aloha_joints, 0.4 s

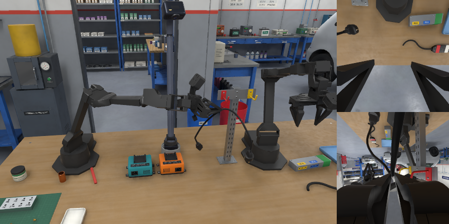R joints 65 29 55 62 43 -65, 217 172 347, -24 94 -24, -97 -24 0, 5. L joints 2 -19 91 -3 108 4, 301 472 321, 0 5 -100, -5 100 5, 66. Camera 1010 -51 695, -91 3 -41, 4 100 0
[0.030, -0.339, 1.592, -0.050, 1.889, 0.068, 1.00, 1.142, 0.501, 0.958, 1.083, 0.758, -1.133, 0.08]

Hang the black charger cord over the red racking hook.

[0.030, -0.339, 1.592, -0.050, 1.889, 0.068, 1.00, 1.219, 0.636, 0.682, 0.919, 0.740, -0.914, 0.01]
